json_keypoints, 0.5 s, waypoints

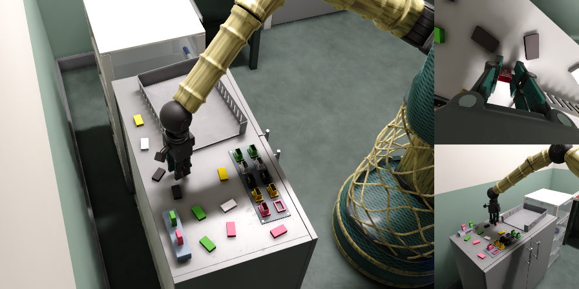R 889 -400 36, 1 0 -100, -10 -100 0, 25. Base. Camera 1398 350 1264, -41 -47 -78, -77 64 2
{"arm": {"points": [888.7, -399.6, 155.6, 891.5, -377.1, 35.6, 887.1, -421.9, 35.6]}, "base": [0.0, 0.0, 0.000]}

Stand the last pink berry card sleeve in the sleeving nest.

{"arm": {"points": [813.7, -253.2, 213.7, 819.5, -232.3, 93.8, 809.4, -274.2, 93.7]}, "base": [0.1, 0.0, 0.000]}
